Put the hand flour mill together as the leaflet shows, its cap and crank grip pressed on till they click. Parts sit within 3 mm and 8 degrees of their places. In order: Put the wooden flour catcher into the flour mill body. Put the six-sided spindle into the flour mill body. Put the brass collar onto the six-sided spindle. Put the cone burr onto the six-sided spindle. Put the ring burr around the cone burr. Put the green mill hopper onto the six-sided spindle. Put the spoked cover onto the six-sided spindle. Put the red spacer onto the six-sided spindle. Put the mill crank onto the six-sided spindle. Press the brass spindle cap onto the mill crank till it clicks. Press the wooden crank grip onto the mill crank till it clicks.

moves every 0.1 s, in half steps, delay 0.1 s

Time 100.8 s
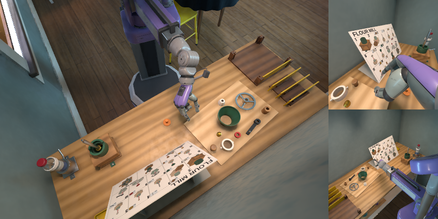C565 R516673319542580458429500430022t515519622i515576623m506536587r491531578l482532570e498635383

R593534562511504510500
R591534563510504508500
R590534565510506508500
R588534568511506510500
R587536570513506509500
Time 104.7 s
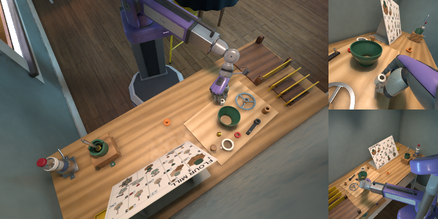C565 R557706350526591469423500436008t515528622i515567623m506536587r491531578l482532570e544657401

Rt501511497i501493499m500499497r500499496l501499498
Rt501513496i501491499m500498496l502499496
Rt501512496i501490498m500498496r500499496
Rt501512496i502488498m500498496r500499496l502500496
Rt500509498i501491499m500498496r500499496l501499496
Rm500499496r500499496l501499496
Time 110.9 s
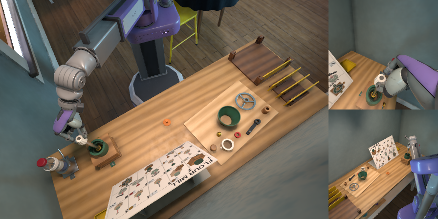C565 R406647286521593469416501446003t516530622i516564623m507532570r492529565l483531557e422607344

R499510502
R501510502
R501506502
hold
hold
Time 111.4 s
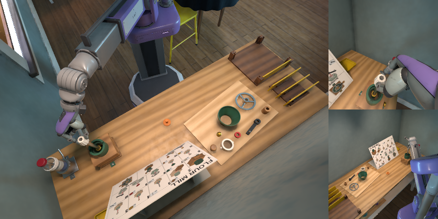C565 R406650286521593469416501446003t516530622i516564623m507532570r492529565l483531557e422610344

R499514502
R499534502t500520492
R499548502
R501554502
R501558502
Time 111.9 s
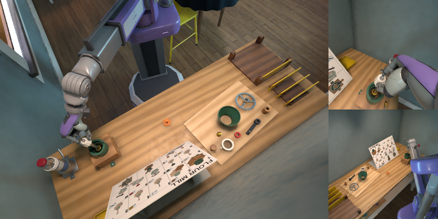C565 R406659286521593469416501446003t515530622i516564623m507532570r492529565l483531557e422617344

R501562502
R498562501t502515495i501489498l500499500
R499560502t502513496i501491498
R499552502t502511497i501493499
R499544502i501494499l501500501
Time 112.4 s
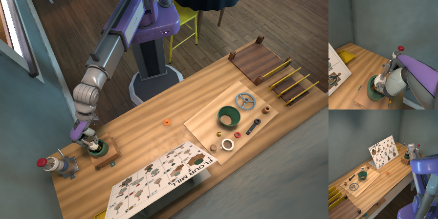C565 R406674286521593469416501446004t515530622i515565623m507532570r492529564l483530556e422630345

R501534502
R501526502m500500501
R501514502
Rl501500502
hold
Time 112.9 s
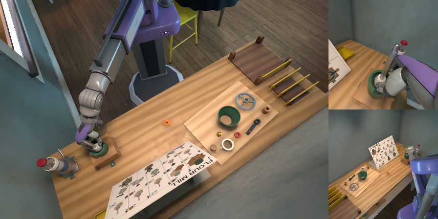C565 R406680286521593469416501446004t515530622i516565623m507532571r492529564l483530557e422635345

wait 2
Rt501510497r500501499l500500501
Rt500504499i500497500r500500499
Rt500499500i500501500r500500499l501500500
Rr500499500l501500500
Ri500501500
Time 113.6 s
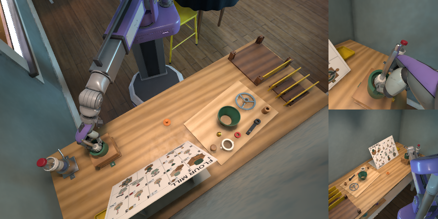C565 R406680286521593469416501446005t515529623i515566623m507532571r492529565l482530557e422635345

Rt500499500i500501500
Rt500498500i500502500
Rt500494499i500506500m500500503r500501502l500500502
Rt500493499i500507500m500501507r500500504l500500506
Rt500495500i500504500m500501506r499502509l500501510
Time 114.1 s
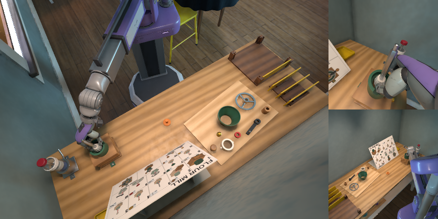C565 R406680286521593469416501446009t515526622i515569623m507532572r492528565l483530557e422635345

Rt500497500m500503511
Ri499502500r500501505l500501504
Ri499503500r500501503l500501502
Rt500497501m499501503r500501503l500501502
Rm499501502l500501504
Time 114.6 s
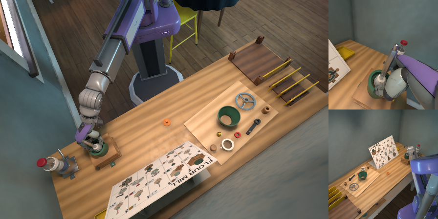C565 R406680286521593469416501446015t515523622i515571623m507535585r492531576l482531567e422635345

Ri499503500l500501504
Ri499504500l500501502
R501486502l500501501
R499468502t500496500m500500501
R489450520t500498500
R472436543t500501500i500499500
R468420552
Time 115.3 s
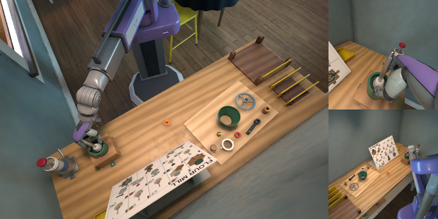C565 R404673289521593469416501446020t515520622i514575623m506536587r492531578l482533570e420628348

R472404543
R484394525
R495388512
R519392509500496500500
R544406517500490500500
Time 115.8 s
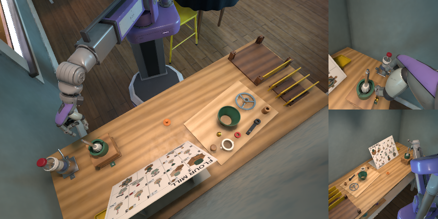C565 R400648296521593468416501446018t515522622i515573623m506536587r492531578l482533570e418607354

R574442528500484500500
R593482538500480500500
R602514541500478500500
R604528541500478500500
R607536536500478500500
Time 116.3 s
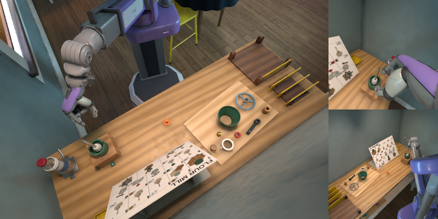C565 R420641304525593472425500434018t515522622i515573623m506536587r492531578l482533570e433604364

R606536532502476499500
R607536528502476499500
R606538524502476499500
R608540517500476500500
R606540511500474500500
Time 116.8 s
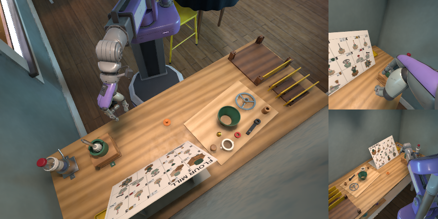C565 R445649311529593477438500422018t515522622i515573623m506536587r492531578l482533570e446610370

R607540505500474500500
R606540501502474499500
R607540499502474499500
R606540495500474500500
R608540492499474498500
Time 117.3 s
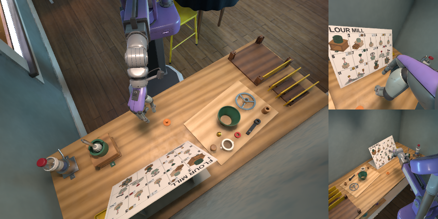C565 R472660312532594485456500410018t515522622i515573623m506536587r492531578l482533570e462619371

R607538490499474498500
R607538488500474500500
R609538484500476500500
R606538478500476500500
R607536474499476498500
